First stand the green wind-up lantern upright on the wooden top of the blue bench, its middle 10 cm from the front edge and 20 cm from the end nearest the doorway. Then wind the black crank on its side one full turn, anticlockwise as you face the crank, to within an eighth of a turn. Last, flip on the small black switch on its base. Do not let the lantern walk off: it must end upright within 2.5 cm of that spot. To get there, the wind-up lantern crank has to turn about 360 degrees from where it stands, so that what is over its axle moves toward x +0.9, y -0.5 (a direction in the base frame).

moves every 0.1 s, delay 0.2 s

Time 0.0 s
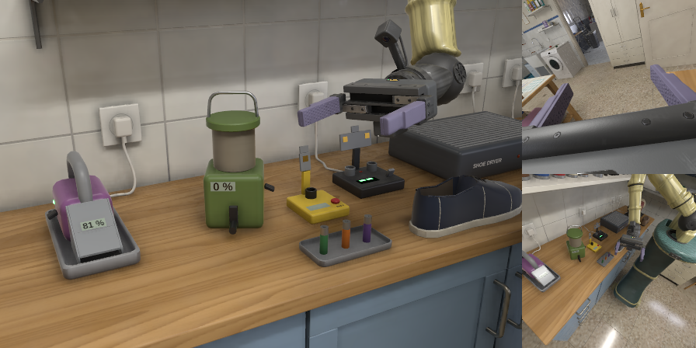C522 R522547403430507429430510570110e567471476

hold
R499500504500502499500
R496500510501504498500
R493501518501508497500
R490502525501511495500
R488502530502514494500
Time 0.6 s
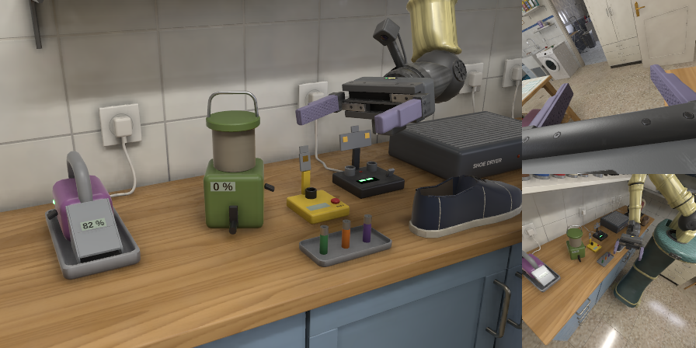C522 R520547406427509432433511573110e568470476

R487502533503516493500
R487503534502516493500
R487503534502516493500
R487502534502516493500
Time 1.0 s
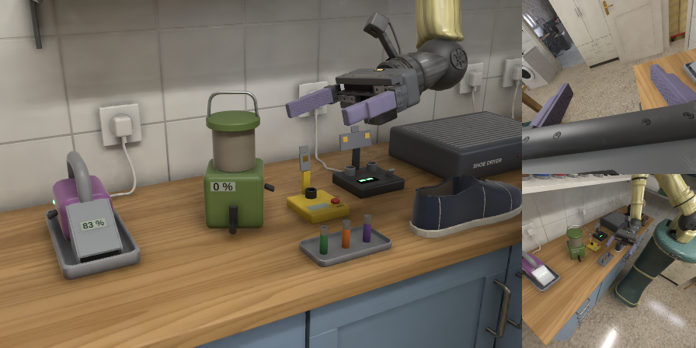C522 R515548419416519449451514586110e571465475

R488502533502516492500
R489502533503516492500
R489502533503516493500e502486489
R489503533502516493500
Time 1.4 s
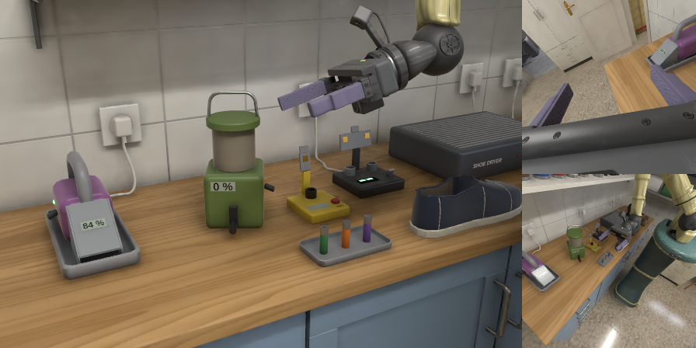C522 R509549434409529471475516596110e573458471

R490503534502517493500
R490502533503517493500
R490502533503516492500
R490502531502515493500
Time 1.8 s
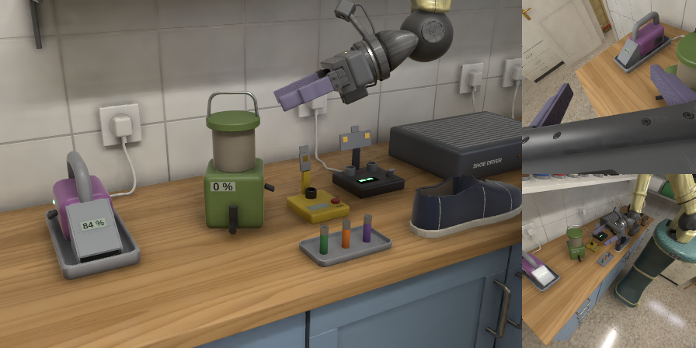C522 R504551449408540495500513599110e573452466

R492502528502514494500
R493503526502512494500e484492473
R494503523502511494500e473491456
R494502520502510495500e467494447
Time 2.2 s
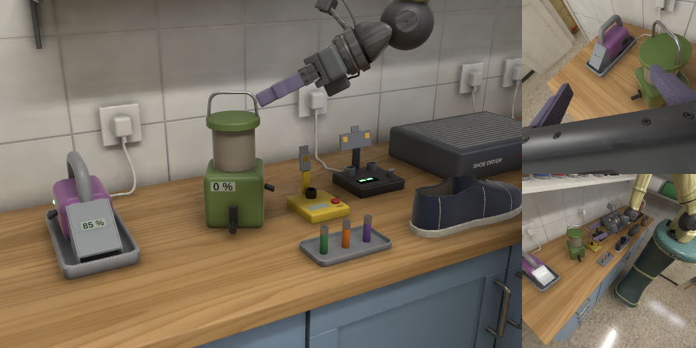C522 R500552462414548516523509597110e571448459

R495501519501509496500e467499446
R495501521501510496500e468505446
R494502524502511495500e468511446
R494501522502511495500e473513454
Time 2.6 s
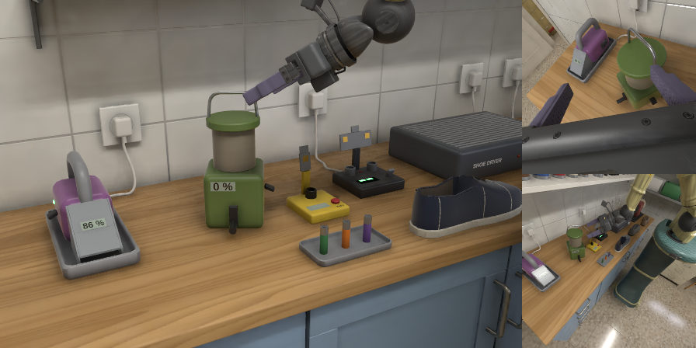C522 R498552471420553529537505593110e559446439

R495500517502508496500e482511468
R498500511502505497500e490508482
R500501506e495504492
R500500501500501500500
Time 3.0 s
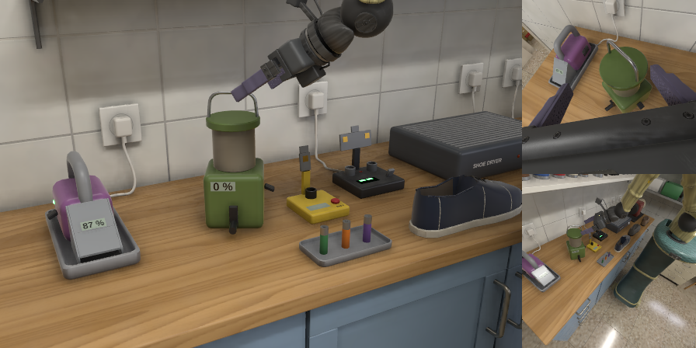C522 R495553479428557540549501587110e549450420

hold
hold
R500507504
R499515509
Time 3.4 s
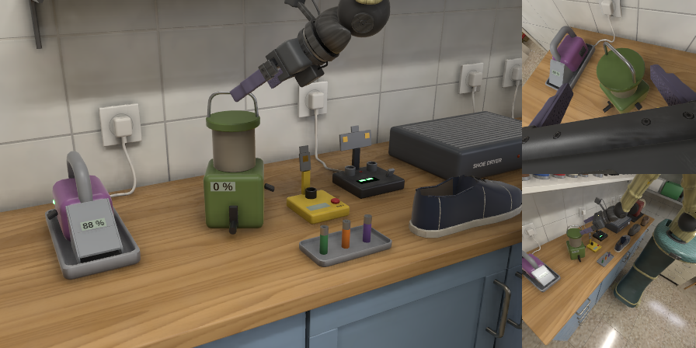C522 R495553480429557541550500586110e547451418

R495523513
R492526515
R489524515
R486519513
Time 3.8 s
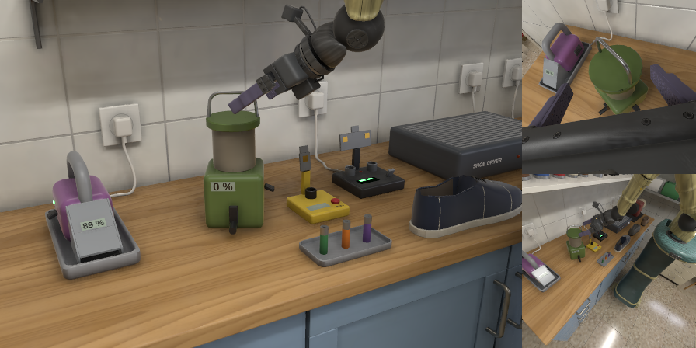C522 R494560484429557541550500586110e544457421

R484516512
R483515511
R486512509
R490508506
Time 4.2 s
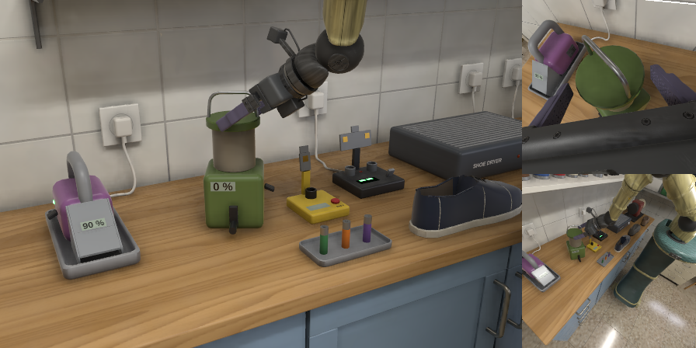C522 R487568490429557541550500586110e538466426

R495504503
hold
hold
R500499500500500500460
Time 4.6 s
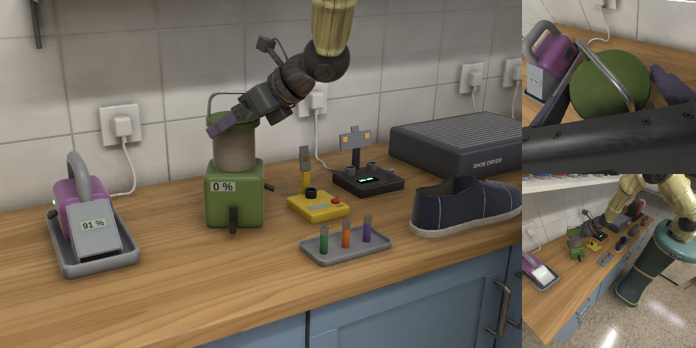C522 R483572492429557541550500586110e536471428

R500499500500500500460
R500500500500500500460
R500500500500500500490
R500500500500500500490
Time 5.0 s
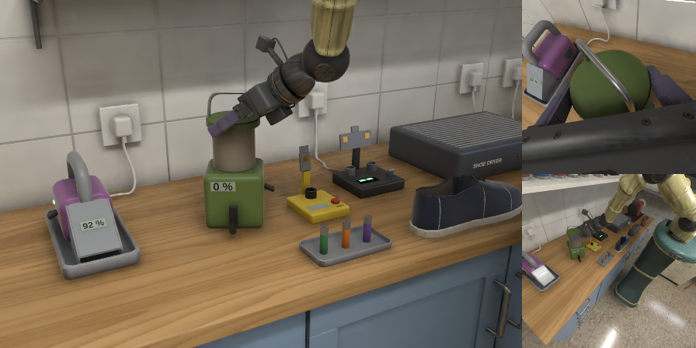C522 R483572492429557541550500586099e536471428

R500500500500500500490
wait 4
R500491500
R500482498
R497470489500497501500
R498466476501493501500
R495476461501489502500
R492490449500486501500
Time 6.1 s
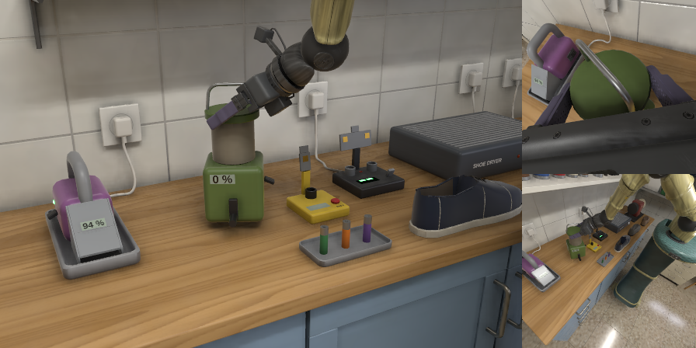C522 R483566490429558540549500587099e539466427

R490497443500484501500
R489497443501483501500
R488497443500483501500
R483497444500483500500
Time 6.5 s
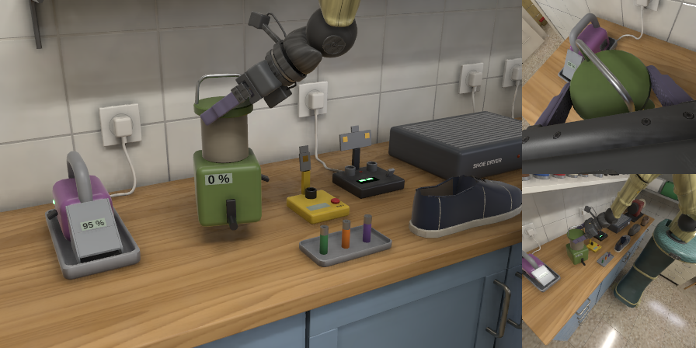C522 R480560470422558525531500595099e542459419

R478498447500483501500
R473498450500483501500
R467497454500484501500
R464496459500484501500
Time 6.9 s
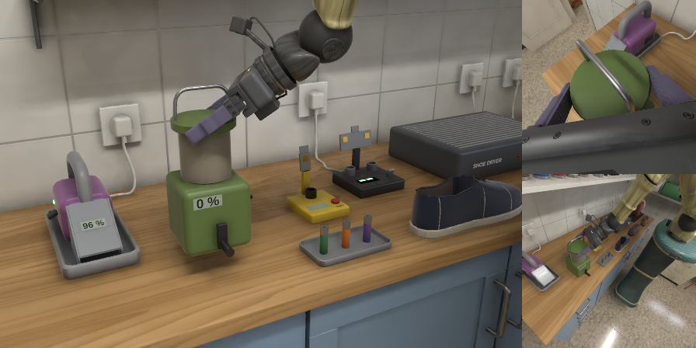C522 R472561446419558505506500600099e542458412

R463497464500485501500
R466500469500487501500
R472504475500490501500
R480509481500492501500
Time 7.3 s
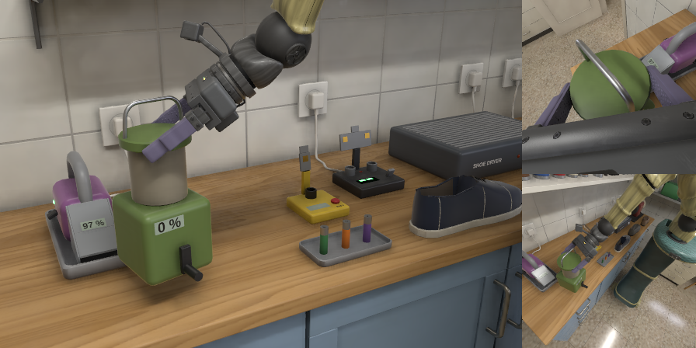C522 R457561427420558485482500598099e539461411

R489511491500495500500
R497511497
R501505501
hold
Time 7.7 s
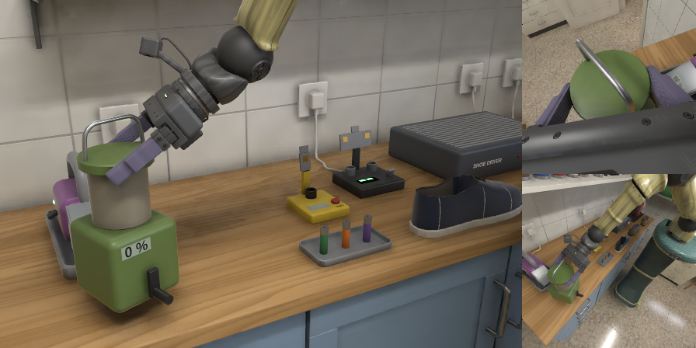C522 R447565418422558475469500595099e535469411

hold
R502497501500500501500
hold
hold
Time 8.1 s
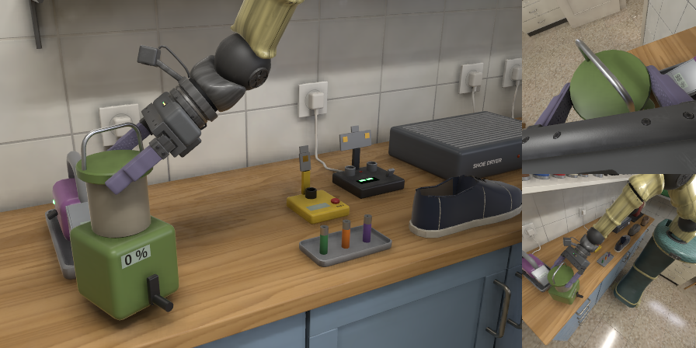C522 R447567418422558475469500595099e534470411

R501497500
hold
R501499501
R502502500
R502504500
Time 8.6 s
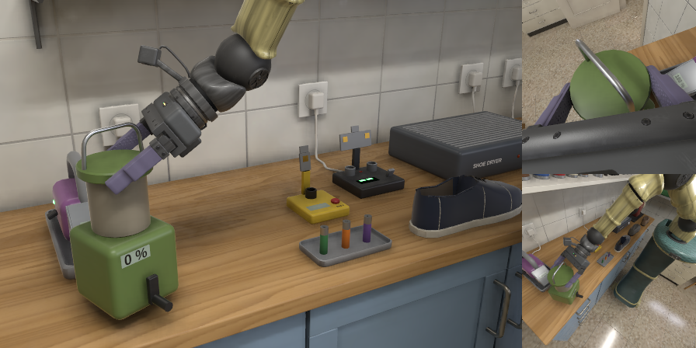C522 R447567418422558475469500595099e534470411

R502505500
R501504501
R501503501
R501502500
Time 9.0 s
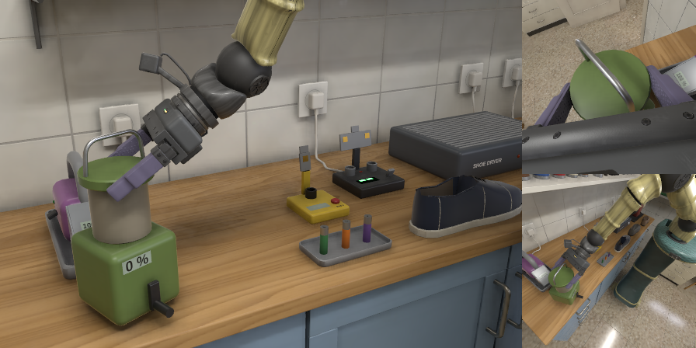C522 R447570418422558475469500595099e533472411

R502500500
R501500500500500500511
hold
hold
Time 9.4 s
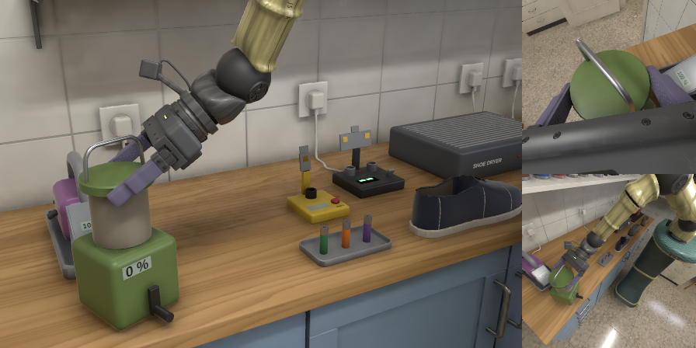C522 R447572418422558475469500595099e532474411

hold
R501501500
hold
hold
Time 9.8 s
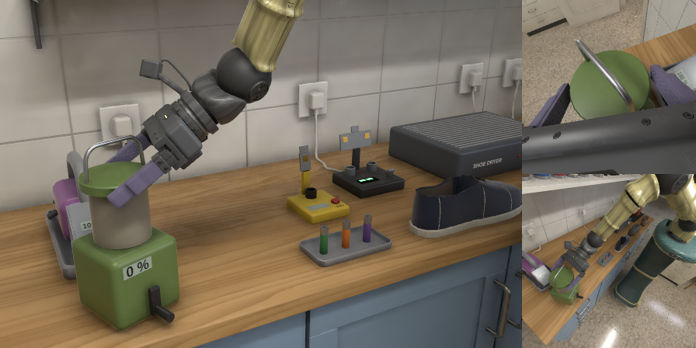C522 R447572418422557475469500595110e532474411

hold
R509500503
R518499505
R526498508
R532499510500500499500
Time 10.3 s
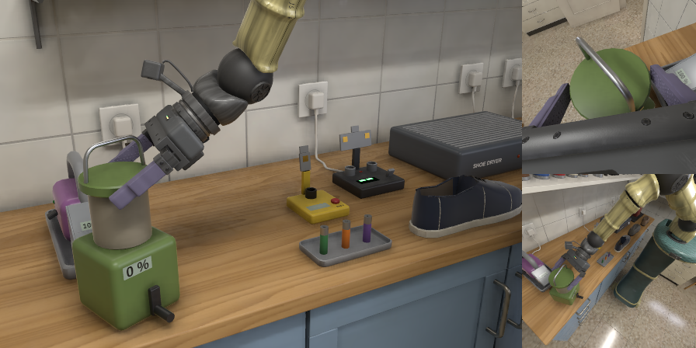C522 R449572419422558475469500595110e533473411

R536503509502503492500
R536508505504507484500e510480486
R530514497505510478500e508483477
R523519490505512474500e507487482
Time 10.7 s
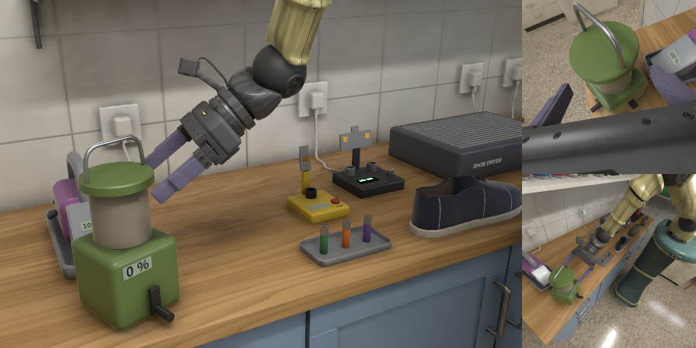C522 R462572423424561477471500596110e536468412

R517519489506512475500
R511514491506512481500
R506511493506511486500
R504509492506510488500e499505536
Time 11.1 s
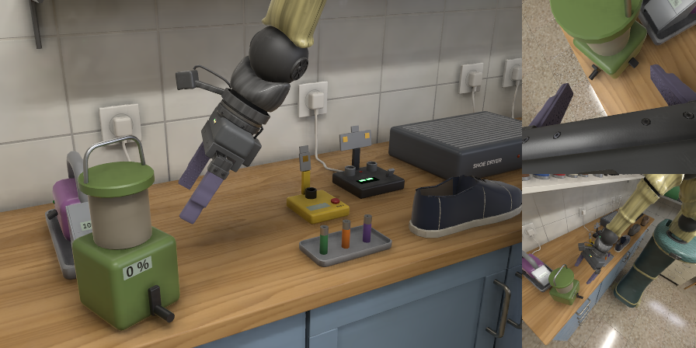C522 R473580420448585493487500599110e539462406

R504509493505510488500e497510530
R506512491507513487460
R509519484513520487460
R509522479519525491460
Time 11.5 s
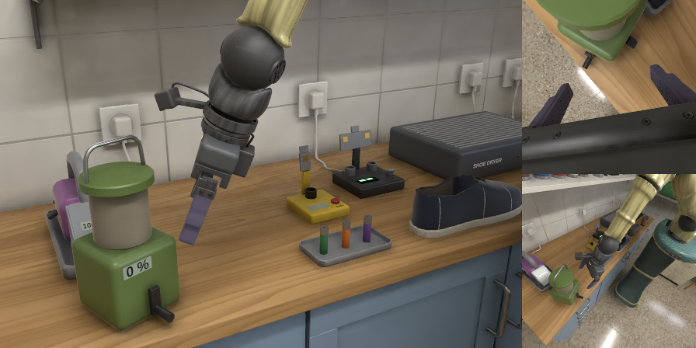C522 R475584417465593508503492600110e538464417

R508521479522526499460
R508519480524524506460
R507518482526521513477
R503519483526518520500
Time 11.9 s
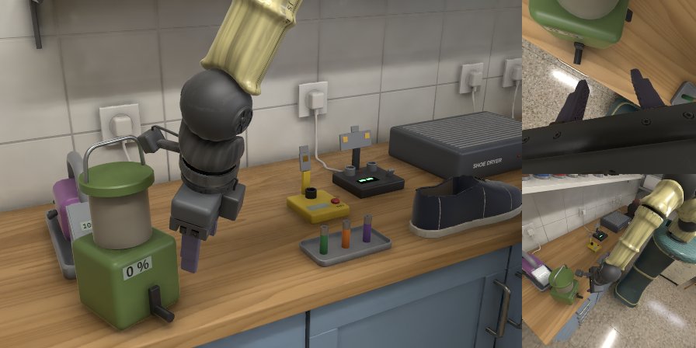C522 R477593409484591539533468589049e532476395

R498520484524513528500
R496519485521506534500
R492517489517497536500
R489514493514491537500
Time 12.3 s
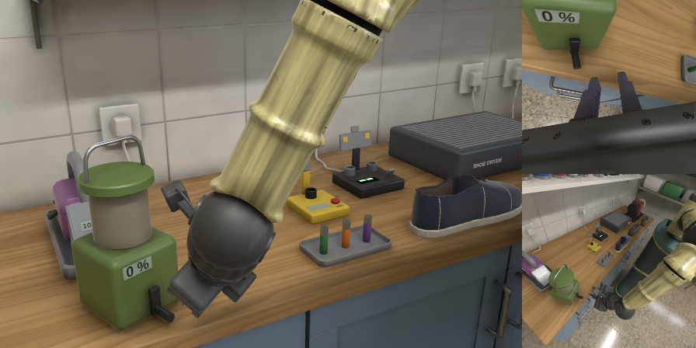C522 R479601401477565573566455560026e536498363

R488512499511487536500
R488513503510484535500
R490511506509485528500
R490510502507488519500e522557504
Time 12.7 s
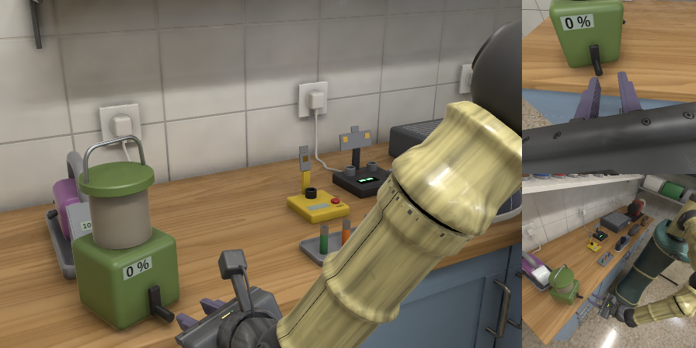C522 R475609398445528579578483560026e551528341

R492507499504492510500
R496503498502496504500
hold
hold
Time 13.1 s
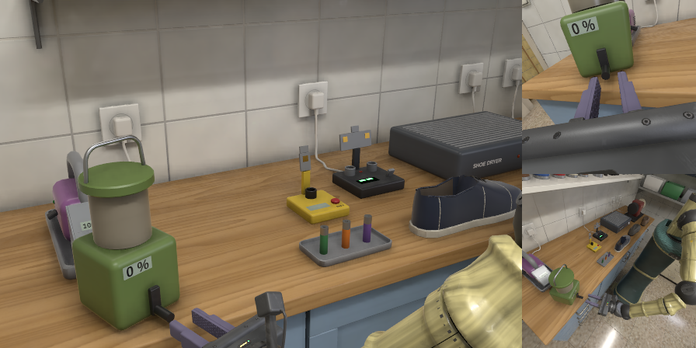C522 R471613399428501569569499572026e561552341

hold
R499500503
R499500504500501500496
R494500508
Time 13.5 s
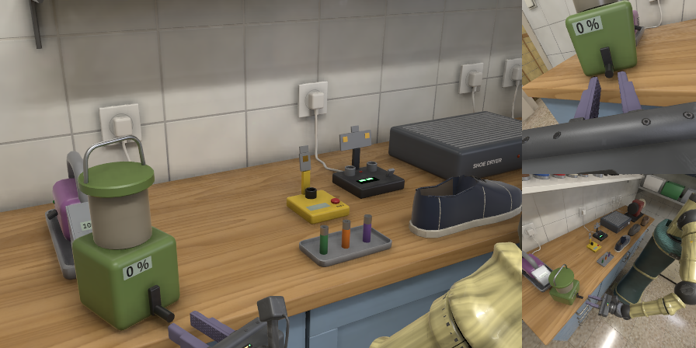C522 R471613398427500568568500573026e561553341

R488502511
R486502513499499501500
R487500512498499502500
R489499511
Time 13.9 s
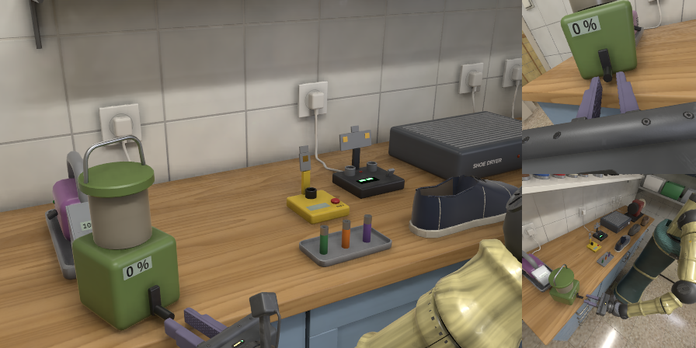C522 R468613401428500569569500572022e559554344

R491500509498499501500
R495501505
hold
R500499500
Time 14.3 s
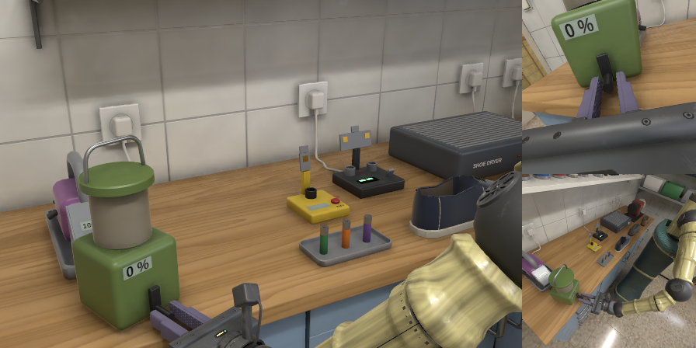C522 R463614406427500568568503573022e555555348

R500499500500500500478
hold
hold
hold
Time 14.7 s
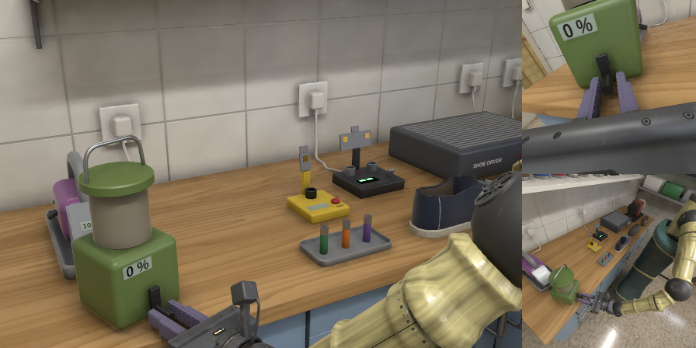C522 R462614406426500568568504573022e555555349

hold
hold
R501499501505500495500
R503499502511500490500
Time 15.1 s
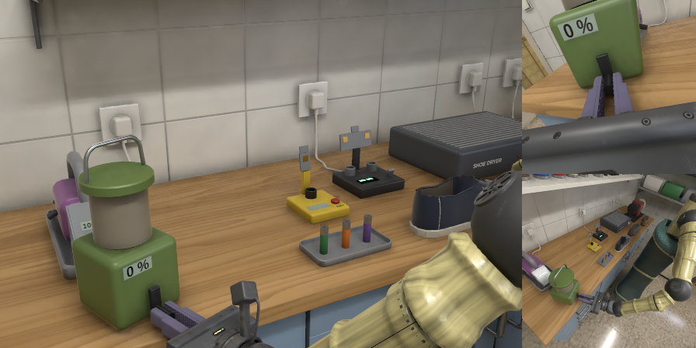C522 R462614406426500568568504573013e555555349

R504499504517500484500
R505498505522500479500
R505496505528500474500e500496498
R506495505532500470500e500495497
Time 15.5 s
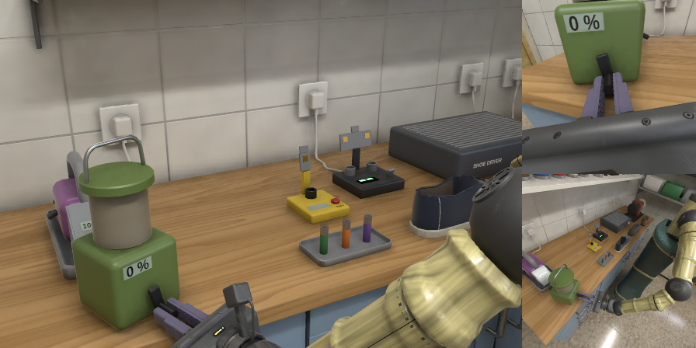C522 R464613408427500568566477572013e555554348

R505493505533500468500e499492496
R504492504534500468500
R503491503534500467500
R502491502534500467500
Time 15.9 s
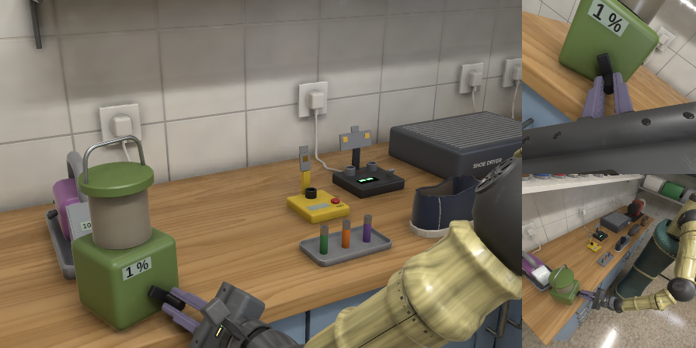C522 R466611410427500568544423547013e554552347

R501491501533500467500
R500491500533500467500e498490496
R499490499534500467500
R497491497534499467500
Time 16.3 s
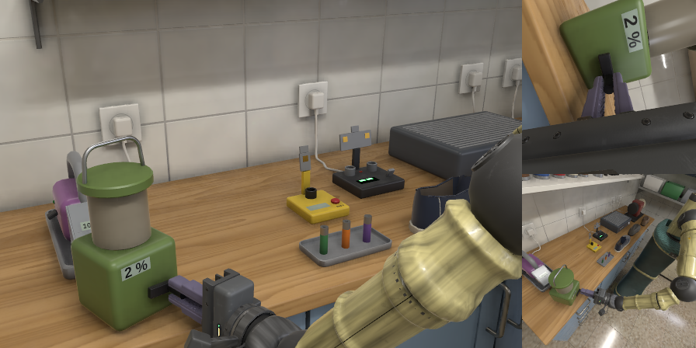C522 R467607411427500568500400499014e553546346

R496492496534499468500
R495493495534500468500
R494494494534500467500e497494501
R493496493534499467500e498496501
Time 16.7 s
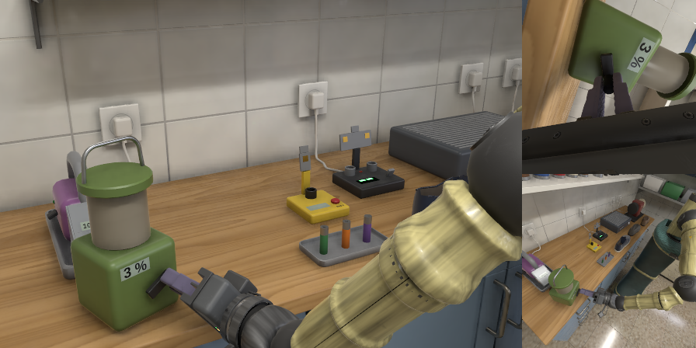C522 R466603410427500568456424452014e551542345

R492498492534499468500e498498502
R492501491534499468500
R491503491534499467500
R492506492534499467500
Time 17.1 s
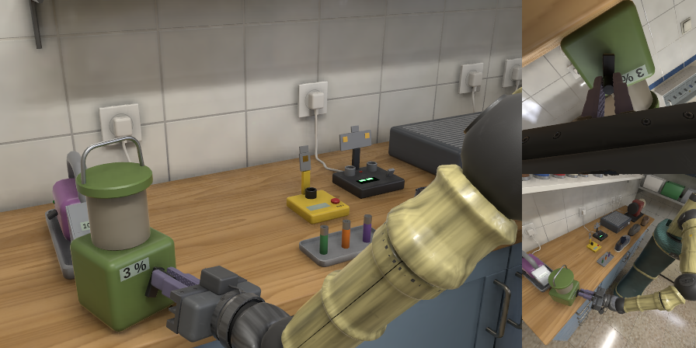C522 R463600407427500569432484428014e550539346

R492509492533499467500
R493512493533499466500e497509506
R494514495533499466500e498511506
R496517497532500466500e498510507
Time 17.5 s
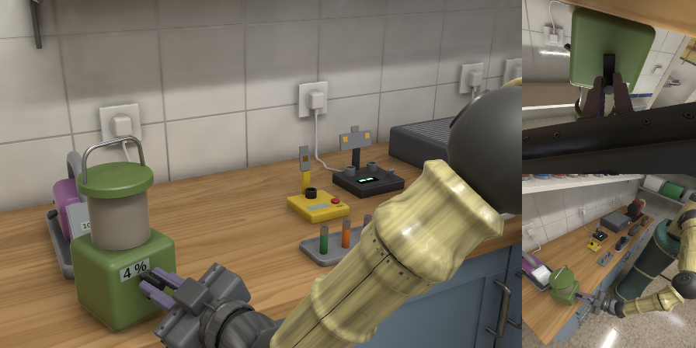C522 R460600404427498569441552438014e547538348

R497518499532500466500e498510508
R500519501532500466500e498510508
R502518502532501466500e497511508
R502516503533501467500e499510507
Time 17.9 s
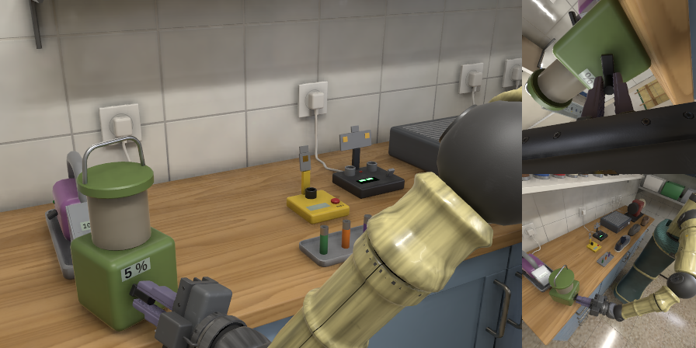C522 R458604401426498567478595478014e547541351

R503514504533501467500e500510506
R504513505533501467500
R505512506533501468500
R506510507532501468500
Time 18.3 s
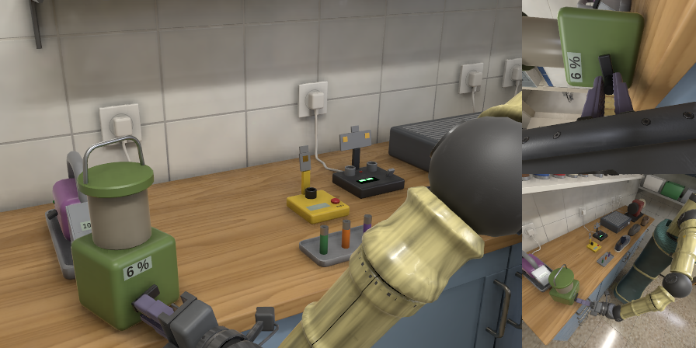C522 R458609402426499568525593529013e546545353

R506508507528501471500
R506506506524501476500
R505504505518501482500
R503503504511501488500
